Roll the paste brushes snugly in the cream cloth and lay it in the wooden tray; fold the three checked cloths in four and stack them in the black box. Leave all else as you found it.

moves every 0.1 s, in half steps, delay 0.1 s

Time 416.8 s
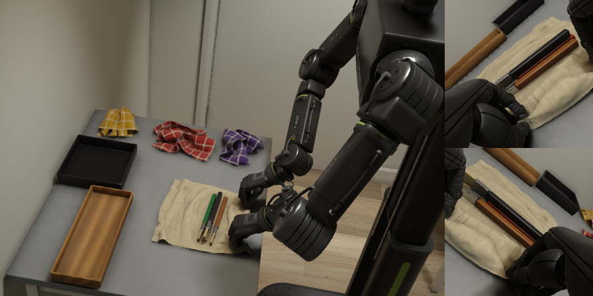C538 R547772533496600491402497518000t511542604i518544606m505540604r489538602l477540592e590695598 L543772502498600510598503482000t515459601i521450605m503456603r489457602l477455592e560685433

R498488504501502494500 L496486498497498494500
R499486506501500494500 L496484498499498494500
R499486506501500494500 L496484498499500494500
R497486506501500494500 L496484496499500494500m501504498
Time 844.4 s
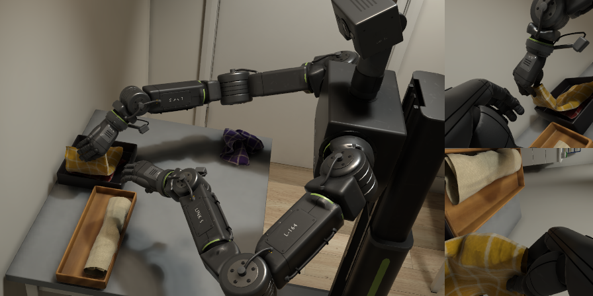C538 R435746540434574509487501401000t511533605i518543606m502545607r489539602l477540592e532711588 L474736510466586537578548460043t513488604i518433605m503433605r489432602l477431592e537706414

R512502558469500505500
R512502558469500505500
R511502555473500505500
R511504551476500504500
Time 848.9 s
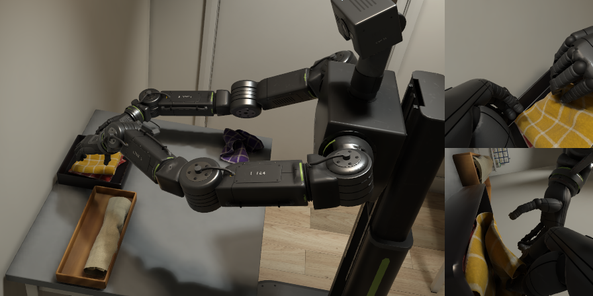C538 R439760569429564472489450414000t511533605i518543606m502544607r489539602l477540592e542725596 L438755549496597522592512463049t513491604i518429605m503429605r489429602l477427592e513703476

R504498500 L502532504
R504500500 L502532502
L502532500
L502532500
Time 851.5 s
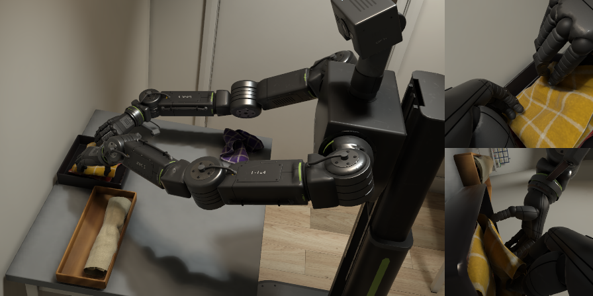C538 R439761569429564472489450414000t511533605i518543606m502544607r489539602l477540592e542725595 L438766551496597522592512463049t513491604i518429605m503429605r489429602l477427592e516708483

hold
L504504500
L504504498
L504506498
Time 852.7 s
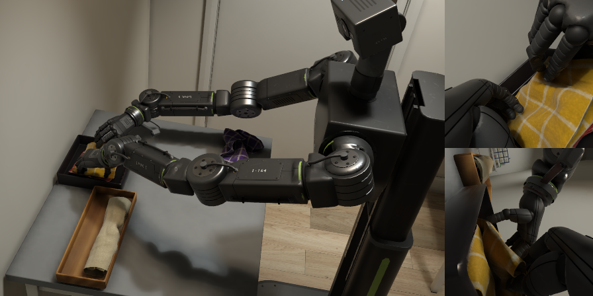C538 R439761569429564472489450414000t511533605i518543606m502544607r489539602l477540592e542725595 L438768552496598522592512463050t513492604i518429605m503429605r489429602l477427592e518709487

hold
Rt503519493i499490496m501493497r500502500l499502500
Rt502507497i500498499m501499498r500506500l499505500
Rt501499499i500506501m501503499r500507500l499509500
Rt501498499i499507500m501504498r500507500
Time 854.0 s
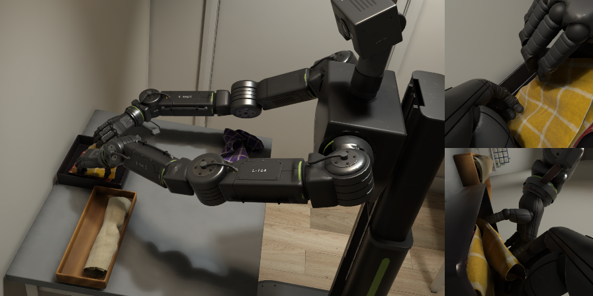C538 R439760569429564472489450414010t512528604i517550605m503551605r489551602l477553592e542725596 L438768551496598521592512463050t513492604i518429605m503429605r489429602l477427592e518709487

hold
Rt500497500i500503500m500503500r500503500l500502500
R504496498 Lt500500501
Ri500503500l500503500
R504494498t500497500i500503500m500503500r500503500l500503500
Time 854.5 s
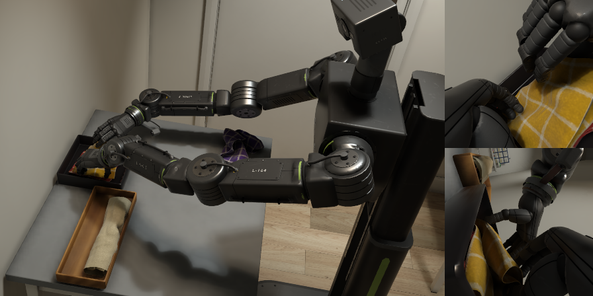C538 R439760569429564472489450414017t512524604i518554605m503554605r489555602l477556592e542725596 L438768551496598521592512463050t513492604i518429605m503429605r489429602l477427592e518709487

hold
hold
Rl500501500
R504494500
R504494502t500499500i500501500m500501500r500501500l500501500
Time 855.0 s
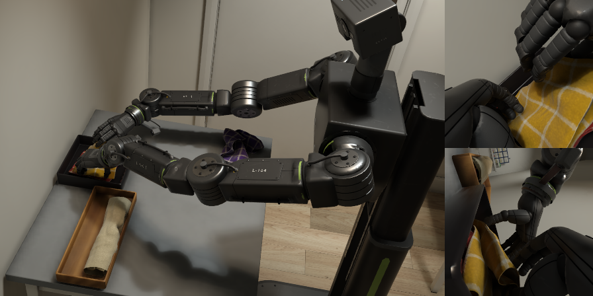C538 R439760569429564472489450414022t512522604i518557605m503557605r489557602l477559592e543725596 L438768551496598521592512463050t513492605i518429605m503429605r489429602l477427592e518709487

R507492509 Lt500500499
R509492515t500499500i500501500m500501500l500501500
R510490519l500501500
R512488521t500498500i500501500m500501500r501501500l500502500
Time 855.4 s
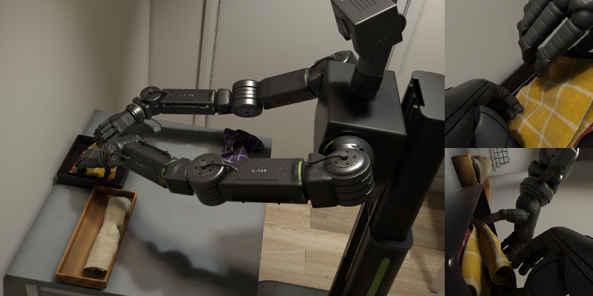C538 R440759571429564472489450414024t512521604i518558605m503558605r489558602l477560592e543725597 L438768551496598521592512463050t513492604i518429605m503429605r489429602l477427592e518709487

R512486523l500501500
R514484523502500500500i500501500m500501500r500501500l500501500
R516480524504500498500r500501500
R520474522508500499500i500501500m500501500r500501500l500501500
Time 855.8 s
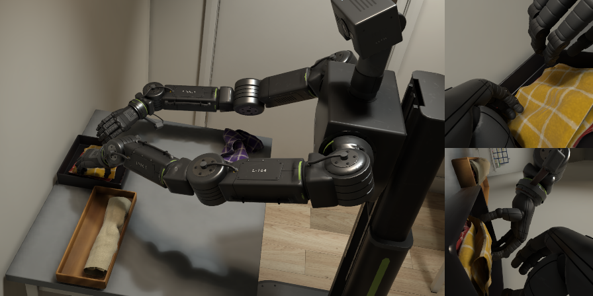C538 R441757575429565472489451414026t512520604i518559605m503559605r490559602l477561592e545726600 L438768552496598521592512463050t513492604i518429605m503429605r489429602l477427592e518709487

R524468524510500499500
R528462523512500499500t501499500i500501500m500501500r500501500l500501500
R534456523512500499500
R538454522512500499500
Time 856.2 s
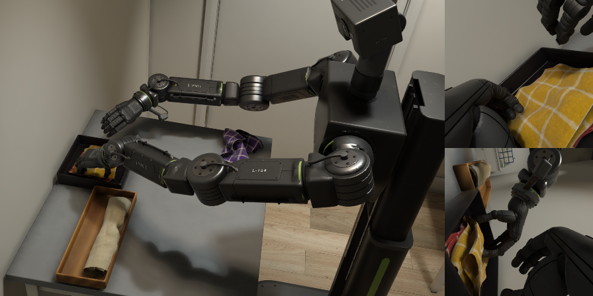C538 R444753579429566475489455412027t512519604i518560605m503560605r490560602l477562592e549726606 L438768552496598521592512463050t513492604i518429605m503429605r489429602l477427592e518709487

R544454522514500497500t500499500
R550454521516500498500i500501500m500501500r500501500l500501500
R556454520518500498500
R564454518518498498500t500499500e549484555
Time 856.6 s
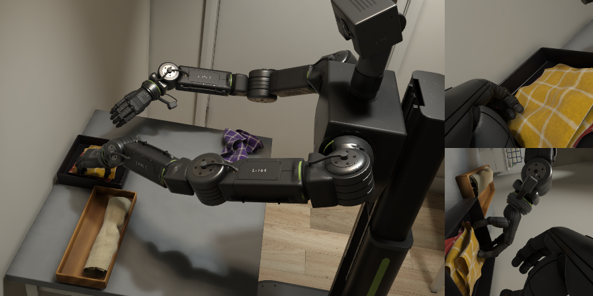C538 R451745583430569482488463408029t513518604i518560605m503561605r490561602l476562592e555725616 L438768552496598521592512463050t513492604i518429605m503429605r489429602l477427592e518709487

R575454517518498498500
R577454516518498498500
R559466510
hold
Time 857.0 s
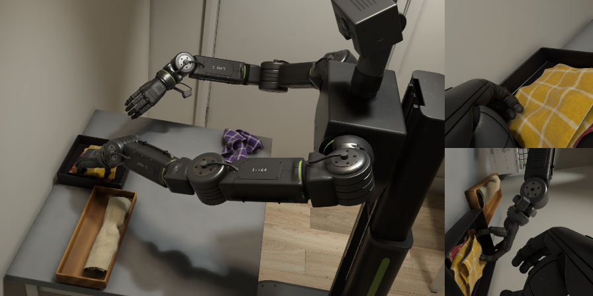C538 R462739587431571488488473405030t513518604i518561605m503561605r490561602l476563592e565722625 L438768552496598521592512463050t513492604i518429605m503429605r489429602l477427592e518709487

R514492499502500498500
hold
hold
hold
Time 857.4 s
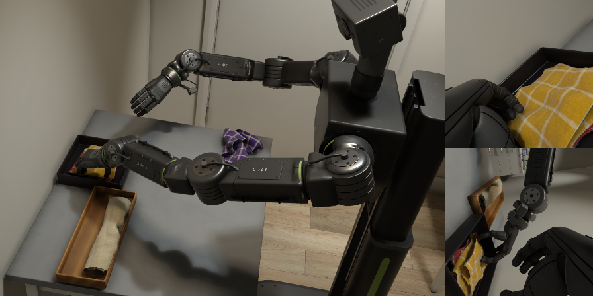C538 R465737587431572490488474404030t513518604i518561605m503561605r490561602l476563592e568720629 L438768552496598521592512463050t513492604i518429605m503429605r489429602l477427592e518709487

Lt500500501
L504498496
L504502498
hold
L504504498
hold
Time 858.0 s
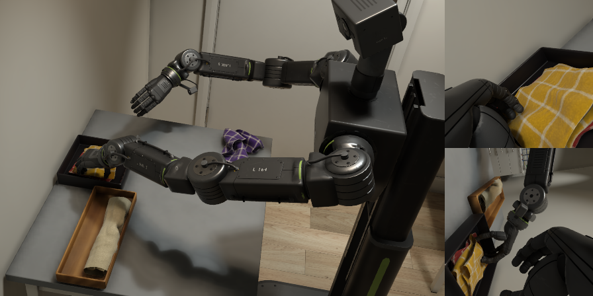C538 R465737587431572490488474404030t513518604i518561605m503561605r490561602l476563592e568720629 L438769552496598521592512463050t513492605i518429605m503429605r489429602l477427592e518709488

Lt500500499
hold
hold
Lt500501500
hold
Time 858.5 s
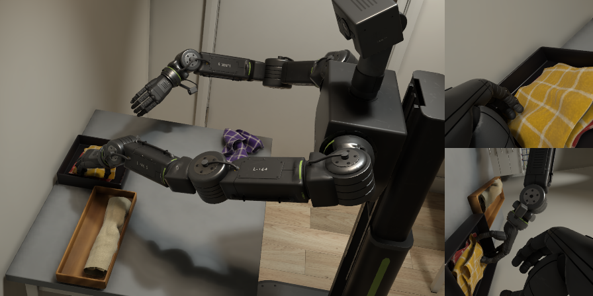C538 R465737587431572490488474404030t513518604i518561605m503561605r490561602l476563592e567720628 L438769552496598521592512463050t513492604i518429605m503429605r489429602l477427592e518709489

hold
L504488498
L504478498
L506466497t500500501
L507458495t500498500i500501500r500502500l500502500
L511450489502500504500m500501500r500501500l500501500
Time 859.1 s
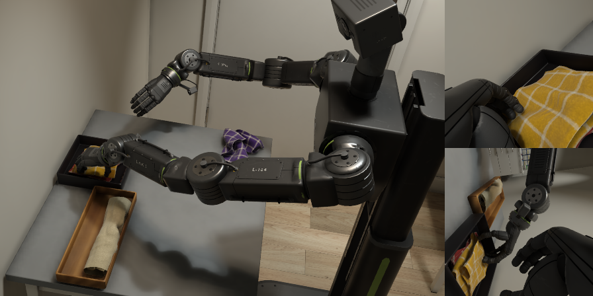C538 R465737587431572490488474404030t513518604i518561605m503561605r490561602l476563592e567720629 L438767552496598521592512463051t513493604i518429605m503429605r489429602l477427592e517708486

L518444484503500506500t500498500i500502500m500502500r500502500l500501500
L527438475505500509500t500496500i500503500r500506500l500505500
L534434465507500509500t500498500i500502500m500502500r500502500l500501500
R502498498 L540436458507500511500t500496500i500502500l499500500
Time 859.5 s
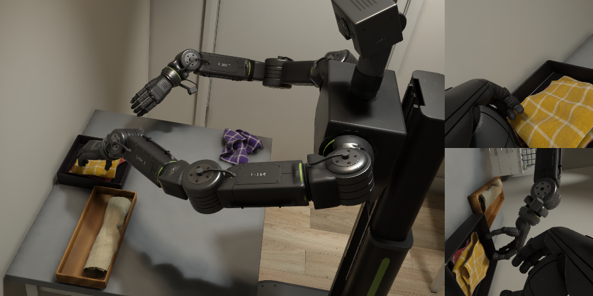C538 R465737587431572490488474404030t513518604i518561605m503561605r490561602l476563592e568720629 L440759550493597522592515464046t513490604i518431605m503431605r489432602l477430592e514706476

L545438454505500511500t500491499i500505500m500503500r500499500l499499500e497490405
L547446452505500511500t500499500i500501500m500501500l500501500e503490410
L549452451503498510500i500501500m500502500r500501500l500502500
L552460445503498512500i500499500
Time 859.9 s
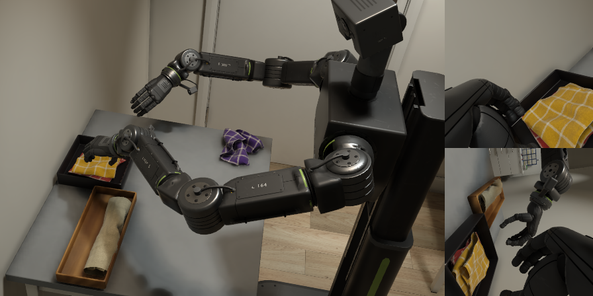C538 R465737587431572490488474404030t513518604i518561605m503561605r490561602l476563592e568720629 L446749544487596525591521465037t513484604i518435605m503433605r489433602l477431592e514705461

L556462441501498512500t500501500i500501500m500502500r500502500
L559464435501500512500l500501500
L563468432501500512500t500499500m500502500r500502500l500502500
L567472428501500512500t500495500i500502500m500501500
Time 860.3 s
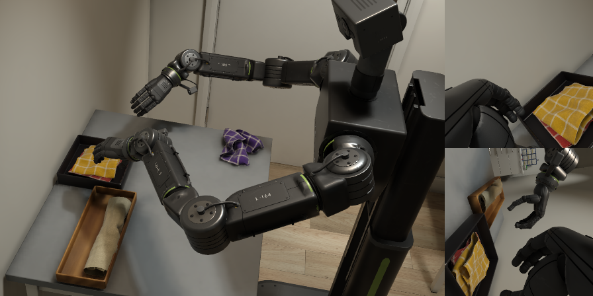C538 R465737587431572490488474404031t513518604i518561605m503561605r490561602l476563592e568720629 L454743535480595526590528466039t513487604i518435605m503435605r489434602l477432592e516705447

L570476425501500512500t500498500m500502500r500502500
L574480419501500512500t500495500i500503500r500501500l500501500e546496406
L572484419501500512500t500501500i500501500m500501500
L556490439
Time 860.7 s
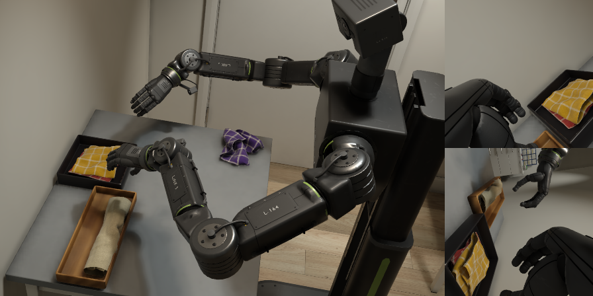C538 R465737587431572490488474404031t513518604i518561605m503561605r490561602l476563592e568720628 L464739524474593526588535466034t513483604i518437605m503437605r489436602l477434592e523706432

Li500499500
L514498485
hold
hold
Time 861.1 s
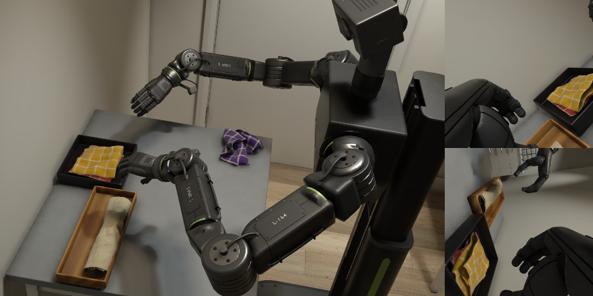C538 R465737587431572490488475404031t513518604i518561605m503561605r490561602l476563592e567720628 L471737516470592527586538466035t513485604i518437605m503437605r489436602l477435592e527705424

hold
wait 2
L500500500
hold
L500500500
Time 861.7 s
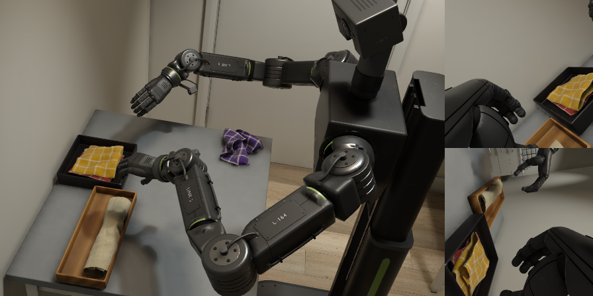C538 R465737587431572490488474404031t513518604i518561605m503561605r490561602l476563592e567720629 L470737516471592527586537466035t513485604i518437605m503437605r489436602l477435592e528705424

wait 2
R502496498 L502496498
R502490498e496490498 L502490498e500490502
R502478500e496480498 L502478498e500478502
R502464500e498466498 L502464498e500464502
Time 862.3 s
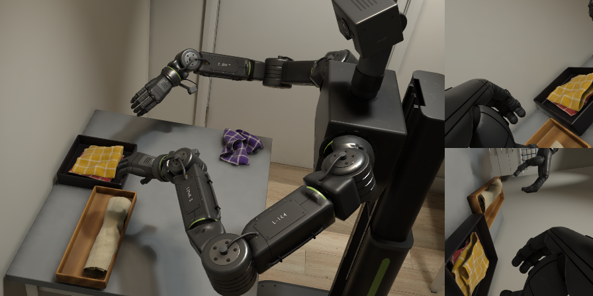C538 R465736587431572490488474404031t513518604i518561605m503561605r490561602l476563592e567720629 L470737516471592527586537466035t513485604i518437605m503437605r489436602l477435592e528705424

R502452500e496454498 L502452500e498454502
R502438498e496444500 L502440500e498444502
R502430498e496440500 L502432500e498440502
R502430498e496438500 L502430498e498438502
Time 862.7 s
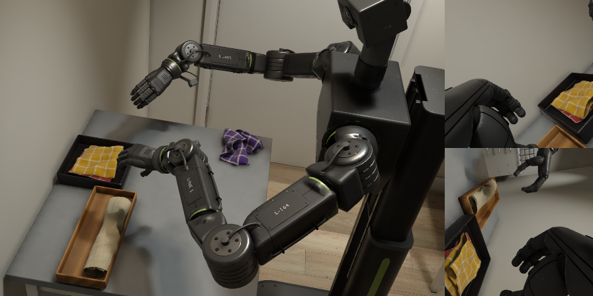C538 R465729587431572490488474404031t513518604i518561605m503561605r490561602l476563592e567713629 L470729516471592527586537466035t513485604i518437605m503437605r489436602l477435592e527698424

R502434498e496440500 L502434498e498440502
R502442498e496444498 L502440498e498442502
R502444500e498446498 L502442500e498444502
R502446500e498446498 L502444500e500446502
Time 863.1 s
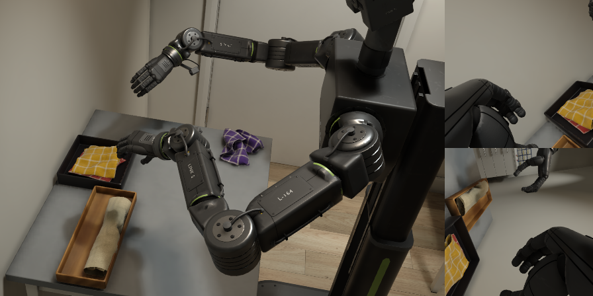C538 R465719587431572490488475404031t513518604i518561605m503561605r490561602l476563592e567704629 L470719516471592527586537466035t513485604i518437605m503437605r489436602l477435592e527689424

R502442500e498444498 L502442500e500444502
R502440498e496442498 L502442498e500442502
R502438498e496442498 L502440498e500442502
R502442498e496442498 L502442498e500442502
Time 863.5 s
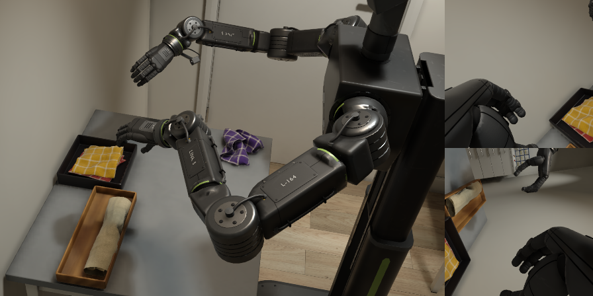C538 R465710587431572490488474404031t513518604i518561605m503561605r490561602l476563592e567695629 L470710516471592527586537466035t513485604i518437605m503437605r489436602l477435592e527680424

R502442498e498442498 L502442500e500442502
R502438498e498440498 L502438500e498440502
R504438500e498442498 L502440500e498440502
R504438500e496442498 L502438498e498440502
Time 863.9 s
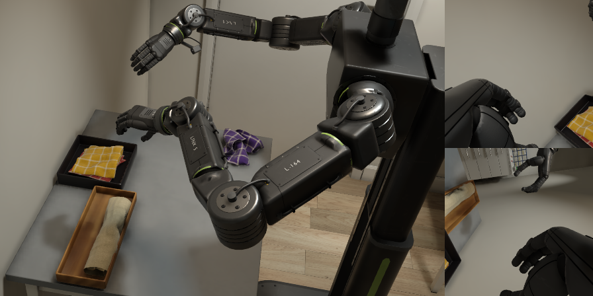C538 R465702587431572490488474404031t513518604i518561605m503561605r490561602l476563592e567686629 L470702516471592527586537466035t513485604i518437605m503437605r489436602l477435592e527671424

R504440500e496442498 L502440498e500442502
R502440498e496442498 L502440498e500442502
R502442498e496442498 L502442498e500442502
R502442498e496444498 L502444498e500444502
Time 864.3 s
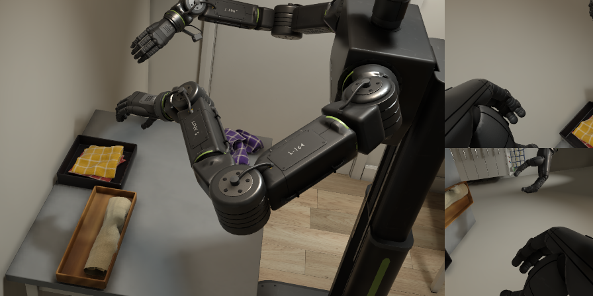C538 R465691587431572490488475404031t513518604i518561605m503561605r490561602l476563592e567676629 L470692516471592527586537466035t513485604i518437605m503437605r489436602l477435592e527661424

R502448498e496446496 L502448498e500446502
R502456498e498452496 L502456500e500452502
R502470498e498464496 L502470500e500464502
Re496480496
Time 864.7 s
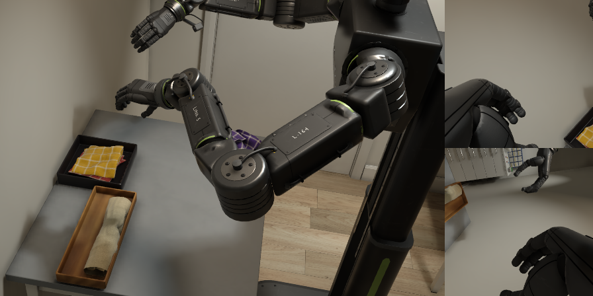C538 R465683587431572490488475404031t513518604i518561605m503561605r490561602l476563592e567668629 L470684516471592527586537466035t513485604i518437605m503437605r489436602l477435592e527653424

L502492498
hold
hold
hold
hold
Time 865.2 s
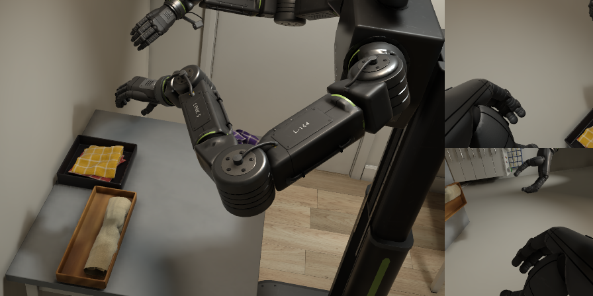C538 R465682587431572490488474404031t513518604i518561605m503561605r490561602l476563592e568665628 L470683516471592527586537466035t513485604i518437605m503437605r489436602l477435592e528650424

R510506497496502500500
R523528492486508495500e521506508
R543558488473516489500e544508518
R570590487458528480500e569506529
R599620492447542471500e593502535
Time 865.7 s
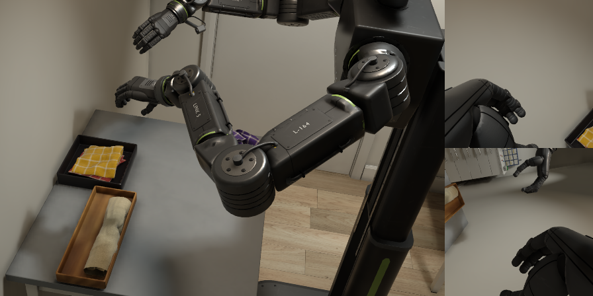C538 R467686586433573488484469406031t513518604i518561605m503561605r490561602l476563592e571666630 L470683516471592527586537466035t513485604i518437605m503437605r489436602l477435592e528650424

R630648503438558458500e611492539
R661670520437574446500e618478542
R691684541444588434500e616462542
R717686562457598425500e609448539
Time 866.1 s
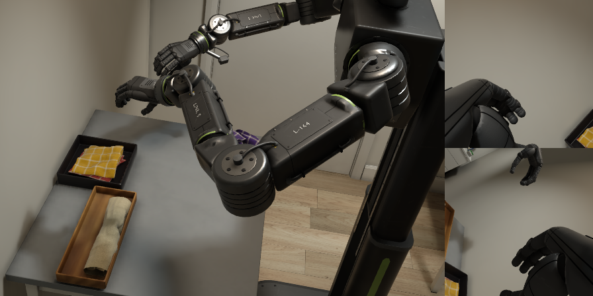C538 R485708586443580481453449428031t513518604i518561605m503561605r490561602l476563592e587665636 L470683516471592527586537466035t513485604i518437605m503437605r489436602l477435592e528650424

R735674578472600421500e593440533
R739650584487594424500e573434529
R721618578499578432500
R679580562505558446500
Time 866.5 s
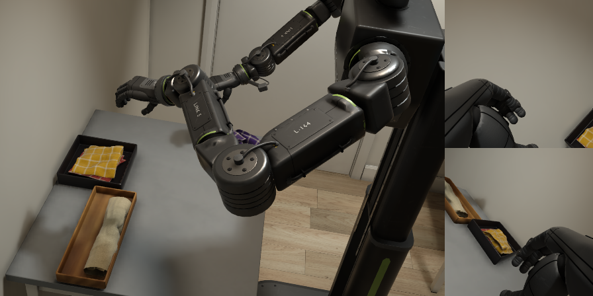C538 R520736596470594485409467475031t513518604i518561605m503561605r490561602l476563592e604657642 L470683516471592527586537466035t513485604i518437605m503437605r489436602l477435592e527650424

R617546540506536464500
R560520520
hold
hold
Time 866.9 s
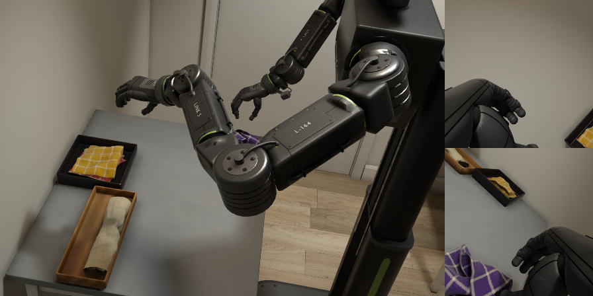C538 R544746605490599492400490500031t513518604i518561605m503561605r490561602l476563592e608651644 L470683516471592527586537466035t513485604i518437605m503437605r489436602l477435592e527650424

hold
hold
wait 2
R498500500
hold
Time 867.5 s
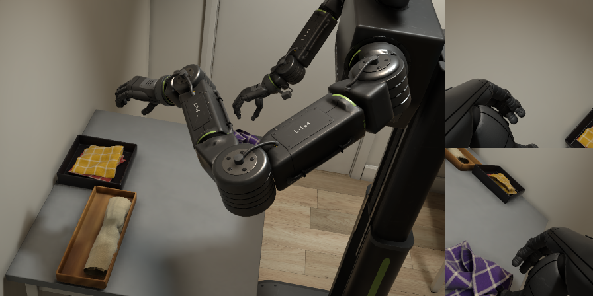C538 R544747605492599493400492501031t513518604i518561605m503561605r490561602l476563592e608650644 L470683516471592527586537466035t513485604i518437605m503437605r489436602l477435592e527650424

hold
hold
hold
R493512491502500498500t500502500r500499500l500499500
R481528484t500507499i500497500m500498500r500498500l500498500
